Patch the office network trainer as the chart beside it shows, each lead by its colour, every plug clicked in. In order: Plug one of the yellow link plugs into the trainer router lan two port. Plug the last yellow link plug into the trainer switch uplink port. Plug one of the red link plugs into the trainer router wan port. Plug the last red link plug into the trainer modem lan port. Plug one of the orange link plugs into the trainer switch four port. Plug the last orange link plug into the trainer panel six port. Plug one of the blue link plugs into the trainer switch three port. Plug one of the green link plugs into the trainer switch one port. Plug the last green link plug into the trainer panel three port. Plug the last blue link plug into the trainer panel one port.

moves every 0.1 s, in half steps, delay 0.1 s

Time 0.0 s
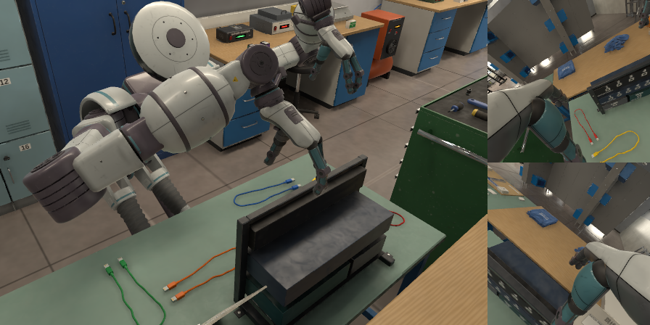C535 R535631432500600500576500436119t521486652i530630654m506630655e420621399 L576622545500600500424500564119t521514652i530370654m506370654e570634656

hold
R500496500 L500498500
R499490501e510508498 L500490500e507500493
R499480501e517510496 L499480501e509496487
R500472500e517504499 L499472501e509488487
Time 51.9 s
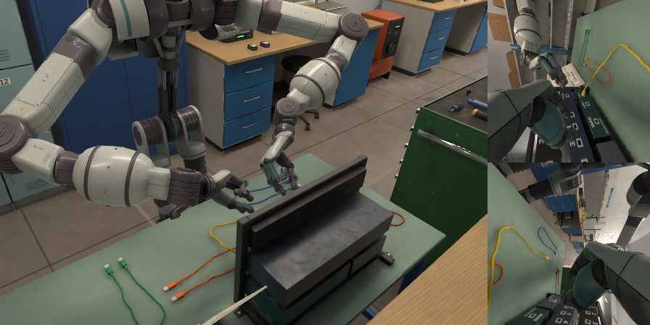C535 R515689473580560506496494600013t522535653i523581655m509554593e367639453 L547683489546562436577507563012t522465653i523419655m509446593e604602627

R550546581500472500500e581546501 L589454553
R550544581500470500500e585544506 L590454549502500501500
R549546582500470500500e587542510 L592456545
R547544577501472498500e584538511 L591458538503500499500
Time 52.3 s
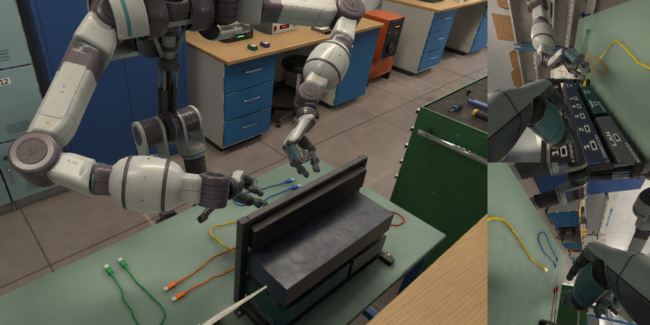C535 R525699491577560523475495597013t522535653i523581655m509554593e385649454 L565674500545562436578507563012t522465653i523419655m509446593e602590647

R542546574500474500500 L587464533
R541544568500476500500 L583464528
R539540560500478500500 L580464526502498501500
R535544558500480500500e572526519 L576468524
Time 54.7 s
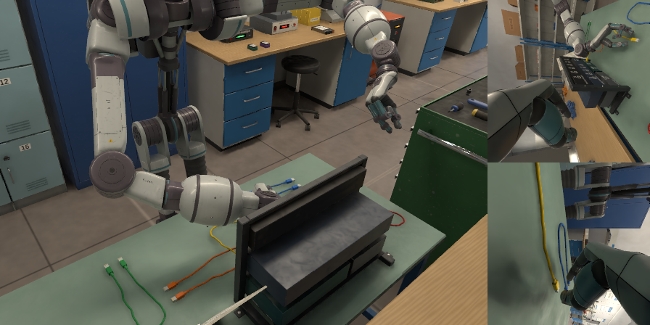C535 R541727519564558550441495581013t522535653i523581655m509554593e418664465 L625647522545564438578506562012t522465653i523419655m509446593e592580674

hold
R502514501
R502526501
R500532504
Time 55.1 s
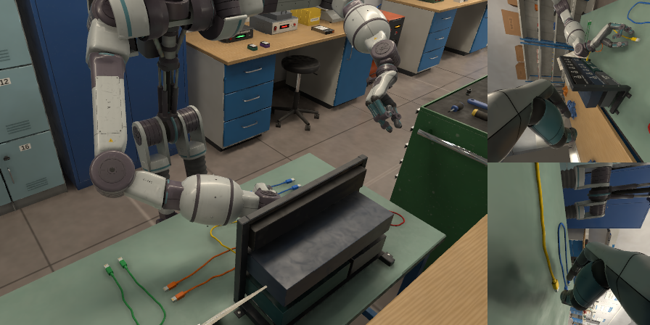C535 R541729520564558550441495581013t522535653i523581655m509554593e419665466 L625647522545564438578506563012t522465653i523419655m509446593e592579674

R501526503
R500520500
R500516500499500502500
hold
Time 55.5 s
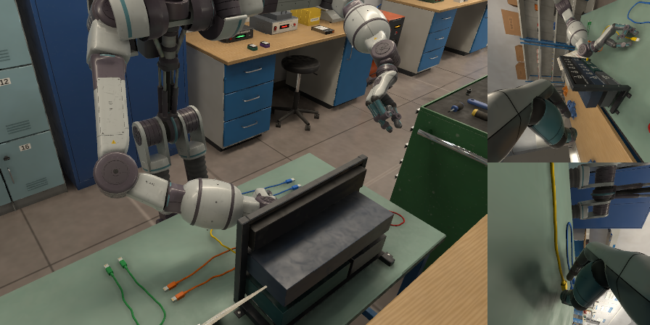C535 R541734520564558550441494581013t522535653i523581655m509554593e420667468 L625647522545564438578506563012t522465653i523419655m509446593e592579674

hold
hold
Rt501503500i500497500
Rt502505500i501495500
hold
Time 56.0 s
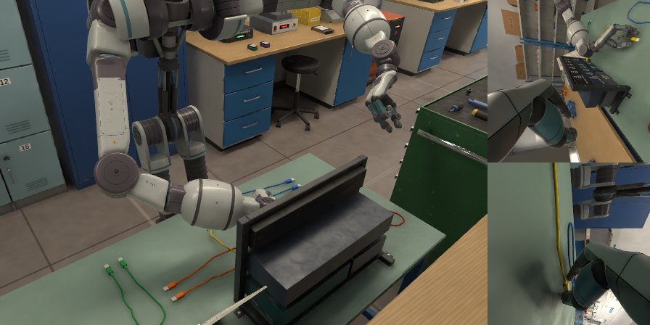C535 R541734520564559550441495581012t520536653i523580655m509554593e420667468 L625647522545564438578506563012t522465653i523419655m509446593e592579674

Rt502505500i501495500
Rt502505500i501494500
R500504500t501504500
Rt501504500i501493500
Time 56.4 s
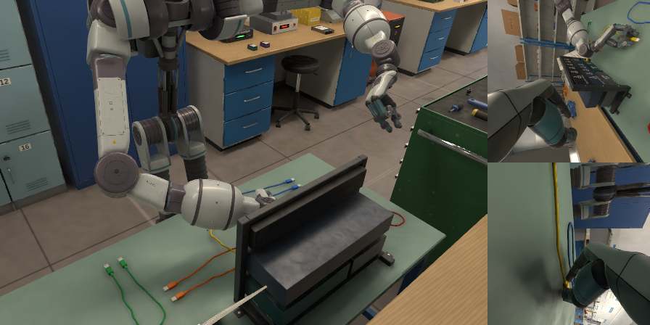C535 R541734520563559550441494581004t520541653i524576656m509554593e420667468 L625647522545564438578506563012t522465653i523419655m509446593e592579674

Rt501504500i501492499
Rt501500500i501491499
Rt501505498i501491497m500500499
R501504498t502511496i503486495m500500496
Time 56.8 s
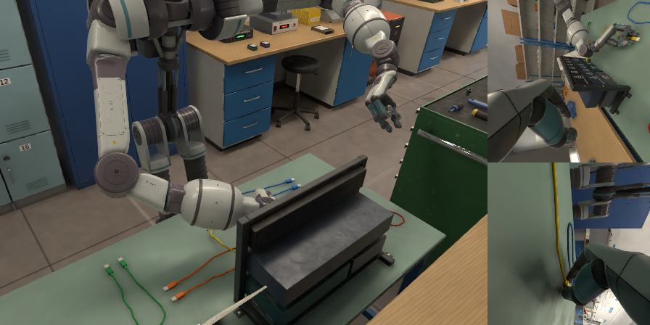C535 R541734520563559551441494581002t521542654i524574656m509554593e420667468 L625647522545564438578506563012t522465653i523419655m509446593e592579674

Rt502517495i503483493
Rt502515496m500500496
Rt502514496i503483494m500500496
Rm500500496
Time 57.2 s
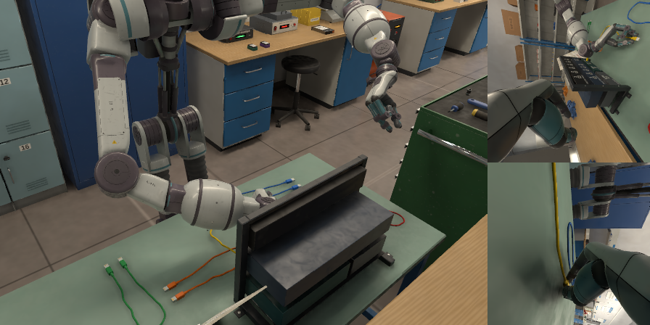C535 R541734520563559551441494581000t521545653i524573655m509555588e420667468 L625647522545564438578506563012t522465653i523419655m509446593e592580674

Ri503482494m500500496
hold
R501496498m500500496
R501480498
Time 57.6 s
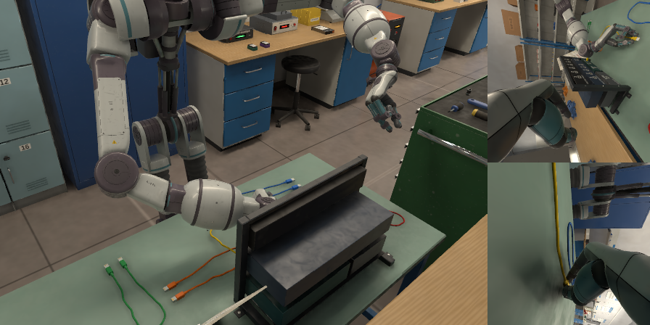C535 R541734520563559551441494581000t521545653i524573655m509555584e420667468 L625647522545564438578506563012t522465653i523419655m509446593e592580674

R495458492498508499500t502511496i503485495m500500496e475482480
R486438480498522499500t502507498i502490497m500501497e438474471
R470432464500536500500t501507498i501491497e407474468
R458436445500544500500t502509498i501490497e385472471
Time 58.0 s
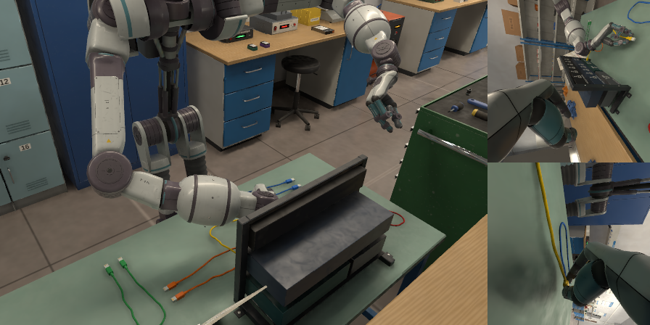C535 R540725517568559543450495587000t521544653i525573655m509555579e409662463 L626647522545564438578506563012t522465653i523419655m509446593e592579674

R452444432500548500500t502511497i502488496e376470478
R452450425500550500500t502512496i502487496e377466483
R450458424503550499500t502514496i502485495e382462488
R450462424503550499500t502515495i502484494
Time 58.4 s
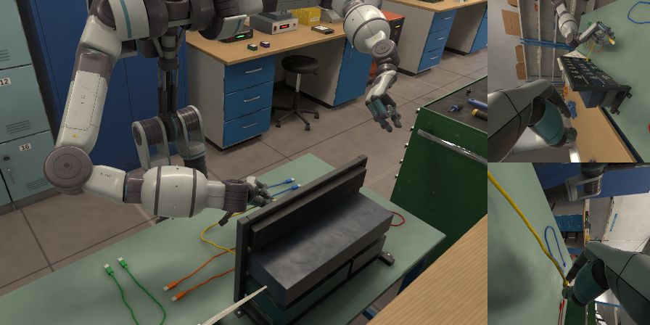C535 R531713502578560516483496598000t521544653i524572655m509556579e384655458 L625647522545564438578506563012t522465653i523419655m509446593e592579674

R451462422500550500500
R451462422500550500500
R450464424500550500500e414442493
R453466423500550500500e424434490
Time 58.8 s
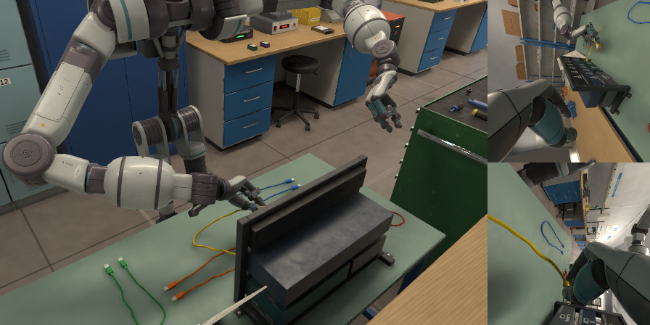C535 R520706484578561488519495598000t520544653i524572655m509556579e364644457 L625647522545564438578506563012t522465653i523419655m509446593e592580674

R457466423500548500500t502512497i502487496
R464468427500544500500t503514496i503485495e443466510
R468472432500542500500t503515495i503484495e447500527
R474476431500542500500e454526538
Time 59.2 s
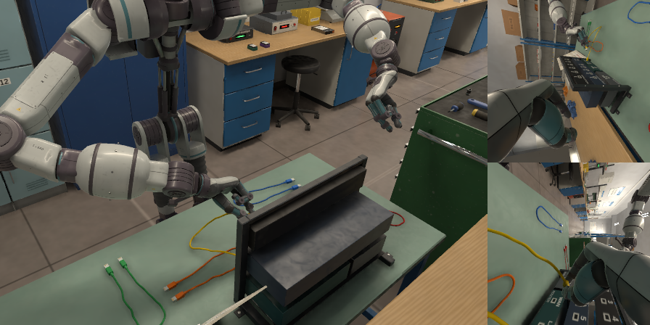C535 R511699467569562462551495586000t521544653i525572655m509556579e352636458 L625647522545564438578506563012t522465653i523419655m509446593e592579674

R480478423500542500500e465544544
R494486420498540499500e486558543
R510498420497536501500e509562536
R520506435499524502500e523548520
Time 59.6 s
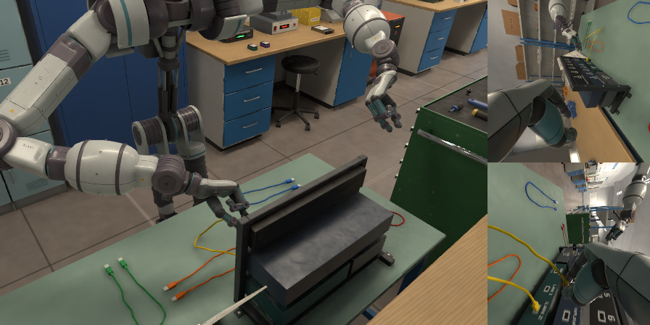C535 R508695451556562445573495568000t521544653i525572655m509556579e349645466 L625647522545564438578506563012t522465653i523419655m509446593e592580674

R524506456e525526505
R515510479t503513496i502485495
Rt502512497i501487496
Rt502507498i500491497m500500499
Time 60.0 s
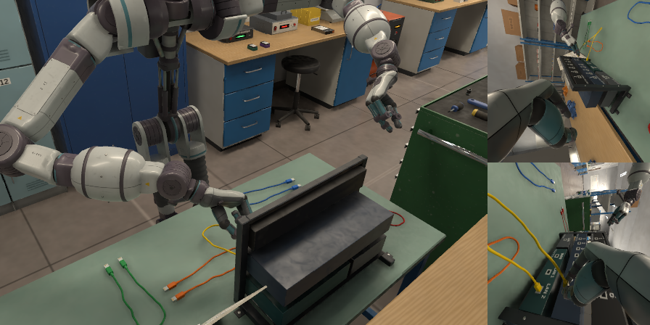C535 R511696443551562441578496563000t521544653i525572655m509556579e352648466 L625647522545564438578506563012t522465653i523419655m509446593e592579674

Rt502506499i501492498
Rt502507498
Rm500500501
hold
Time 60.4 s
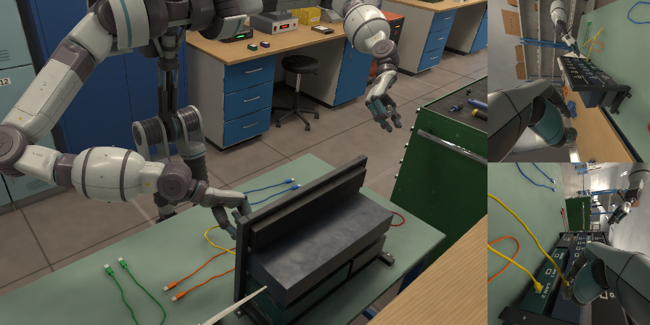C535 R511696443551562441578496563001t522543653i524572656m509556578e352649466 L625647522545564438578506563012t522465653i523419655m509446593e592579674

hold
R500500500
hold
hold
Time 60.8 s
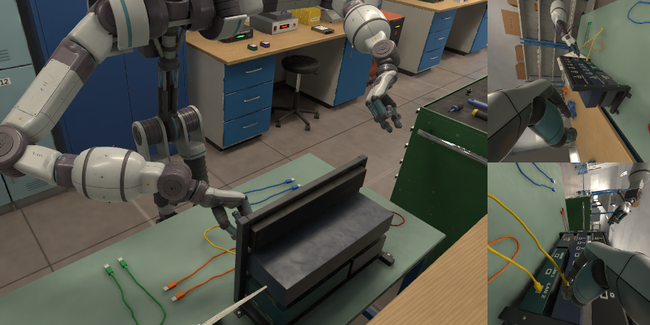C535 R511696443551562441578496563001t522543653i525573656m509556579e352649466 L625647522545564438578506563012t522465653i523419655m509446593e592579674

hold
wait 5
R505500496501500498500
R508500491502500497500
R509498489503500495500
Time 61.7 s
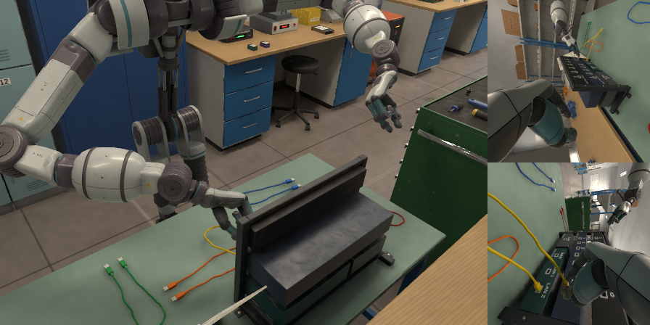C535 R512696442552562441578494563001t522543653i525573656m509556579e353649466 L625647522545564438578506563012t522465653i523419655m509446593e592579674

R507498488503500495500
R506500490
R505500491
R506500494
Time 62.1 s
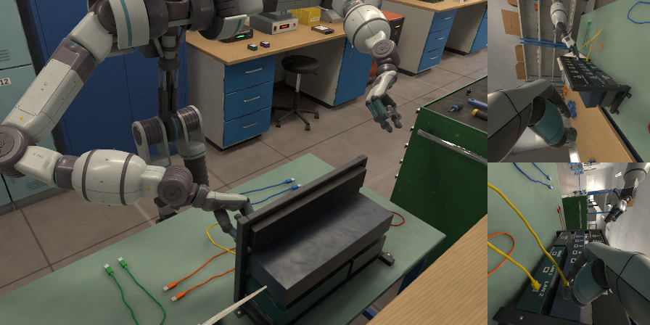C535 R514696440554561442577492563001t522543653i525573656m509556579e354648465 L625647522545564438578506563012t522465653i523419655m509446593e592579674

R505500496
R504500498
hold
Rt501509498i501490497
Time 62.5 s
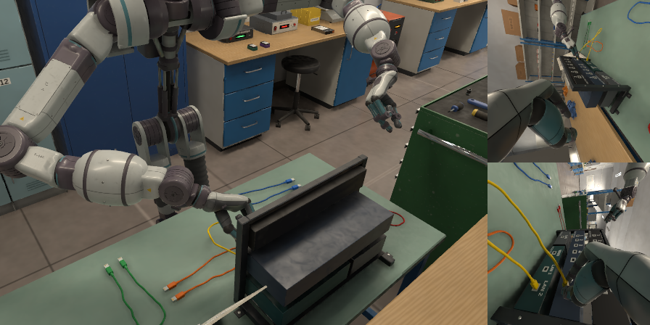C535 R514696440554561442577492563001t522543653i525573656m509556579e354648464 L625647522545564438578506563012t522465653i523419655m509446593e592579674

Rt500510497i501489496
Rt501514496i502485495
R502500497t502522492i504478491m500500501
R503500495t503529489i505471488
